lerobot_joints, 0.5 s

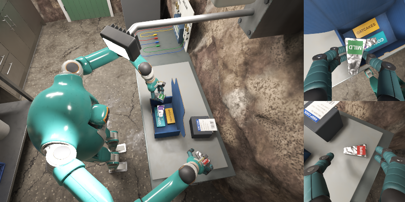R joints 70 66 -63 78 -88 46 -97, 648 -292 98, 54 33 -77, 53 -85 0, 102, tips 0 -60 146, 12 59 147, -12 59 146. L joints 75 52 -50 109 -105 89 -53, 491 108 152, 29 -18 -94, -53 -85 0, 34, tips 0 26 145, 12 -26 146, -12 -23 146. Torso joints 486. Base. Camera 392 -425 1005, 5 51 -86, 99 -15 -3
{"right_j1.pos": 70.4, "right_j2.pos": 66.4, "right_j3.pos": -63.3, "right_j4.pos": 78.4, "right_j5.pos": -88.1, "right_j6.pos": 45.6, "right_j7.pos": -97.3, "right_grip.pos": 81, "right_thumb_x.pos": 0.0, "right_thumb_y.pos": -60.1, "right_thumb_z.pos": 145.6, "right_index_x.pos": 11.5, "right_index_y.pos": 58.8, "right_index_z.pos": 147.0, "right_middle_x.pos": -11.5, "right_middle_y.pos": 58.9, "right_middle_z.pos": 146.4, "left_j1.pos": 75.5, "left_j2.pos": 51.8, "left_j3.pos": -50.3, "left_j4.pos": 108.6, "left_j5.pos": -105.1, "left_j6.pos": 88.7, "left_j7.pos": -53.4, "left_grip.pos": 27, "left_thumb_x.pos": 0.0, "left_thumb_y.pos": 26.1, "left_thumb_z.pos": 145.1, "left_index_x.pos": 11.5, "left_index_y.pos": -26.3, "left_index_z.pos": 146.5, "left_middle_x.pos": -11.5, "left_middle_y.pos": -23.4, "left_middle_z.pos": 146.4, "t1.pos": 485.9, "forward.pos": 0.0, "left.pos": 0.0, "turn_left.pos": 0.0}

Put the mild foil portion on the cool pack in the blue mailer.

{"right_j1.pos": 70.3, "right_j2.pos": 66.4, "right_j3.pos": -63.3, "right_j4.pos": 78.3, "right_j5.pos": -88.0, "right_j6.pos": 45.5, "right_j7.pos": -97.3, "right_grip.pos": 81, "right_thumb_x.pos": 0.0, "right_thumb_y.pos": -60.3, "right_thumb_z.pos": 145.6, "right_index_x.pos": 11.5, "right_index_y.pos": 58.5, "right_index_z.pos": 146.8, "right_middle_x.pos": -11.5, "right_middle_y.pos": 59.3, "right_middle_z.pos": 147.1, "left_j1.pos": 82.9, "left_j2.pos": 31.5, "left_j3.pos": -56.6, "left_j4.pos": 95.0, "left_j5.pos": -111.5, "left_j6.pos": 88.9, "left_j7.pos": -47.8, "left_grip.pos": 15, "left_thumb_x.pos": 0.0, "left_thumb_y.pos": 18.3, "left_thumb_z.pos": 143.1, "left_index_x.pos": 11.5, "left_index_y.pos": -19.2, "left_index_z.pos": 144.6, "left_middle_x.pos": -11.5, "left_middle_y.pos": -18.8, "left_middle_z.pos": 145.0, "t1.pos": 486.2, "forward.pos": 0.0, "left.pos": 0.0, "turn_left.pos": 0.0}
